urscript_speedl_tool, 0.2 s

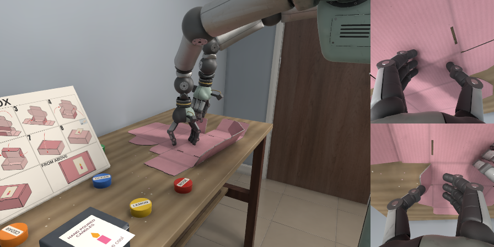R 75 336 1176, -10 99 10, -55 3 -84, 36, tips 0 -24 143, 23 30 146, 0 30 147, -23 30 147. L -1 402 1031, 1 100 0, -93 1 -37, 60, tips 0 39 145, 23 -38 147, 0 -39 147, -23 -38 147. Base. Camera 423, 0 30 95, 100 -2 0

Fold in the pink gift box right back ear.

speedl(in_tool([0.000, -0.002, 0.000, 0.00, 0.00, 0.00]), a=5) # right
rq_move(179) # right
set_thumb([0.000, -0.016, 0.004]) # right
set_index([0.000, 0.000, 0.000]) # right
set_middle([0.000, 0.000, 0.000]) # right
set_ring([0.000, 0.000, 0.000]) # right
speedl(in_tool([-0.001, -0.003, 0.000, 0.00, 0.00, 0.00]), a=5) # left
rq_move(123) # left
set_thumb([0.000, 0.006, 0.000]) # left
set_index([0.000, 0.000, 0.000]) # left
set_middle([0.000, 0.000, 0.000]) # left
set_ring([0.000, 0.000, 0.000]) # left
set_base([0.000, 0.000, 0.00])
